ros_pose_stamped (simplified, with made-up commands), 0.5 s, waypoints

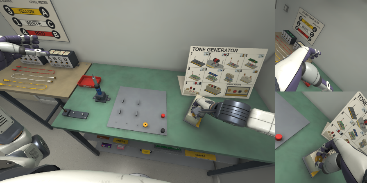R 458 -233 928, 0 0 -100, 99 11 0, 15, tips 15 31 125, 24 61 126, 7 62 125, -10 43 56, -22 42 51. L 442 401 1247, 76 -56 -33, -61 -79 -6, 96, tips 15 12 123, 21 -106 124, 4 -106 125, -13 -107 122, -28 -104 102. Base. Camera 125 13 1446, 64 10 -76, 15 -99 0
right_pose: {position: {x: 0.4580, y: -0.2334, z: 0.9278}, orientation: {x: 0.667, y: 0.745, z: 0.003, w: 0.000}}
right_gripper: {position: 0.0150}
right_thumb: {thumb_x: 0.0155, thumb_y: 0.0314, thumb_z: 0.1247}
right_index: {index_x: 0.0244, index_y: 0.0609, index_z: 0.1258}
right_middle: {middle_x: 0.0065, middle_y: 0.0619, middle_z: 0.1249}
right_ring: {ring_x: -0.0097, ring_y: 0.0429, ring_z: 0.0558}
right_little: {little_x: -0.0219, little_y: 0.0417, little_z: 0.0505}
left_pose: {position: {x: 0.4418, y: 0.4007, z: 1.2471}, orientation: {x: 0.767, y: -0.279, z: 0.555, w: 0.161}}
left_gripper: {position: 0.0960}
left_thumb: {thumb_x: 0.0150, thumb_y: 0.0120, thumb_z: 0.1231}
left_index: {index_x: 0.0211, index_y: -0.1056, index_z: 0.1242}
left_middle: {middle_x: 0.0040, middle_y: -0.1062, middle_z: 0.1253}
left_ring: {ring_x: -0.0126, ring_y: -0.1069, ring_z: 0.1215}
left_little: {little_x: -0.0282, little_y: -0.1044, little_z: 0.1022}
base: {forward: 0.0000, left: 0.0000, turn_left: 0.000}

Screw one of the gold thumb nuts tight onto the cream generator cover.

right_pose: {position: {x: 0.4583, y: -0.2346, z: 0.9257}, orientation: {x: 0.718, y: 0.696, z: 0.001, w: 0.001}}
right_gripper: {position: 0.0000}
right_thumb: {thumb_x: 0.0232, thumb_y: 0.0643, thumb_z: 0.1104}
right_index: {index_x: 0.0205, index_y: 0.0422, index_z: 0.1180}
right_middle: {middle_x: 0.0057, middle_y: 0.0461, middle_z: 0.1173}
right_ring: {ring_x: -0.0106, ring_y: 0.0425, ring_z: 0.0561}
right_little: {little_x: -0.0215, little_y: 0.0417, little_z: 0.0505}
left_pose: {position: {x: 0.4426, y: 0.4001, z: 1.2471}, orientation: {x: 0.767, y: -0.279, z: 0.555, w: 0.161}}
